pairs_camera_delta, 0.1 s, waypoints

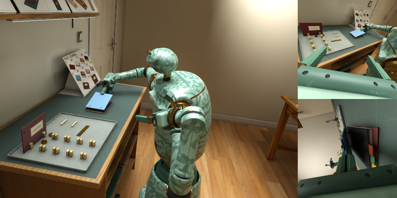R -310 -32 1535, -14 57 -81, -6 81 58, 3. L 6 61 902, -66 -3 75, 75 -18 64, 110. Base. Camera 632, 11 -92 -37

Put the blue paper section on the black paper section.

R: position x=-1 y=+6 z=+4 rotation rx=-0.6 ry=-0.2 rz=+0.1 grip=-3 | L: position x=+0 y=+0 z=+0 | base forward=+0 left=+0 turn_left=+0.0
